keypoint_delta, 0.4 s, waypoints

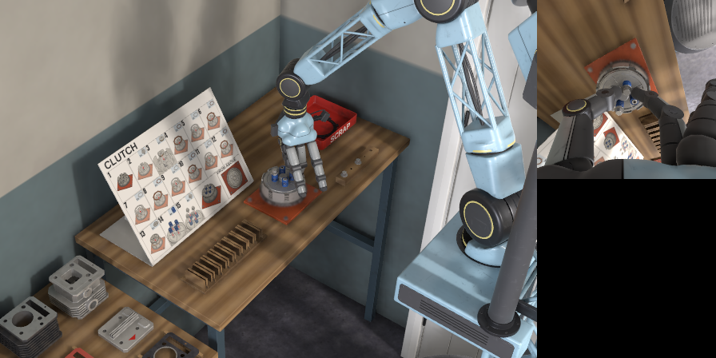R 77 1371 1676, 0 100 0, 39 0 -92, 15, tips 0 -20 176, 30 125 157, 0 18 178, -30 125 157. Base. Camera 1486, 1 65 76, 100 -1 0

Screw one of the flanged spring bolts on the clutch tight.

R500501501503499495499499503t500504500i500500500m500497500r500500500 B500500500
